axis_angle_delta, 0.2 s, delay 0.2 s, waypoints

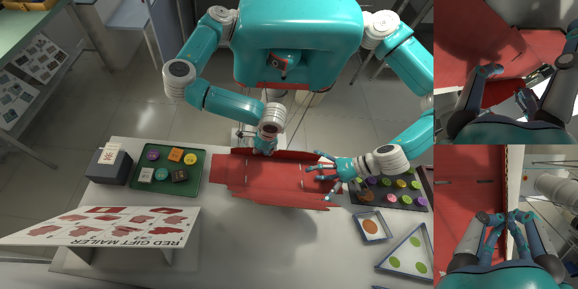R 411 -83 56, -11 0 -99, -70 71 7, 0, tips 0 -6 120, 8 0 121, 0 8 121, -8 0 120. L 489 115 34, -1 -70 -72, 100 0 -1, 126, tips 0 96 109, 14 0 123, 0 -94 110, -56 0 123. Base. Camera 815 -180 732, -52 -9 -85, -11 99 -4

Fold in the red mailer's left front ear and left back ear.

right position: 0.0 -0.1 -0.5; rotation: -0.25 0.95 -0.18 0.2; gripper: 0.0; thumb: 0.0 2.5 -2.1; index: -3.4 0.2 -3.4; middle: 0.0 -3.5 -3.7; ring: 3.3 0.2 -3.2
left position: 0.1 0.0 0.0; thumb: 0.0 -3.5 1.9; index: 0.0 0.0 0.0; middle: 0.0 2.2 1.4; ring: 0.0 0.0 0.0
base: 0.0 0.0 0.0
